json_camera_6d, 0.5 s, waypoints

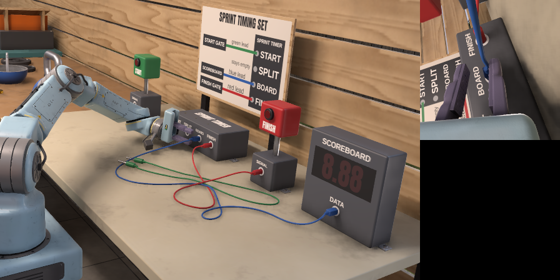R -70 0 1661, 86 35 -38, -17 89 43, 26. Base. Camera 552, 8 -95 -30
{"arm": {"position": [-0.070, 0.000, 1.661], "rotation": [-0.485, 0.301, -0.821, -0.170, 0.888, 0.426], "gripper": 0.026}, "base": [0.000, 0.000, 0.000]}

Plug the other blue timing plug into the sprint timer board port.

{"arm": {"position": [-0.075, -0.002, 1.667], "rotation": [-0.487, 0.310, -0.817, -0.185, 0.877, 0.443], "gripper": 0.026}, "base": [0.000, 0.000, 0.000]}
